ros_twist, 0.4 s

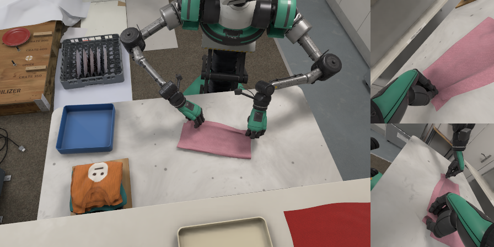R 520 -145 14, 1 0 -100, 14 99 0, 18, tips 16 35 122, 21 67 124, 4 69 124, -12 67 122, -27 70 110. L 570 110 21, 0 0 -100, -100 9 0, 0, tips 14 -51 122, 22 -50 126, 3 -47 125, -13 -47 121, -27 -49 110. Base. Camera 1223 -118 1093, -53 -4 -85, -11 99 2

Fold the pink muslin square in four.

right_twist: {linear: {x: 0.001, y: 0.003, z: -0.003}, angular: {x: 0.00, y: 0.00, z: 0.00}}
right_gripper: {position: 0.010}
right_thumb: {thumb_x: -0.001, thumb_y: -0.010, thumb_z: 0.006}
right_index: {index_x: 0.000, index_y: 0.000, index_z: 0.002}
right_middle: {middle_x: 0.000, middle_y: -0.007, middle_z: 0.000}
right_ring: {ring_x: 0.000, ring_y: -0.007, ring_z: 0.000}
right_little: {little_x: 0.000, little_y: -0.012, little_z: 0.000}
left_twist: {linear: {x: 0.000, y: 0.000, z: 0.000}, angular: {x: 0.00, y: 0.00, z: 0.00}}
left_gripper: {position: 0.000}
left_thumb: {thumb_x: 0.000, thumb_y: 0.000, thumb_z: 0.000}
left_index: {index_x: 0.000, index_y: 0.000, index_z: 0.000}
left_middle: {middle_x: 0.000, middle_y: 0.000, middle_z: 0.000}
left_ring: {ring_x: 0.000, ring_y: 0.000, ring_z: 0.000}
left_little: {little_x: 0.000, little_y: 0.000, little_z: 0.000}
cmd_vel: {linear: {x: 0.000, y: 0.000}, angular: {z: 0.000}}
